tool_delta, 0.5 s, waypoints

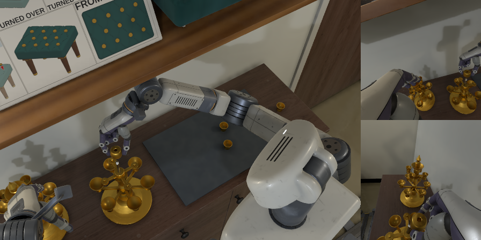R -180 1030 593, 3 90 -43, -100 1 -4, 18, tips 15 24 124, 16 68 125, 7 45 62, -10 42 56, -22 42 51. L -269 830 335, 25 94 23, 68 0 -73, 96, tips 15 12 123, 21 -106 124, 4 -106 125, -13 -107 122, -28 -104 102. Base. Camera 1351, 1 83 56, 100 -1 0

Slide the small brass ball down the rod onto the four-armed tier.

R510501518502497501485t502522494i503478493m500500500r500500501l501500501 L500500500 B500499500
